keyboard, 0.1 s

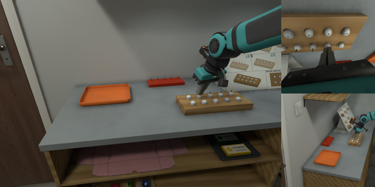R 244 305 643, -13 91 38, -94 0 -33, 3. Camera 1155, -1 43 90, 100 3 0

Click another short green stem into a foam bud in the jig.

> z11
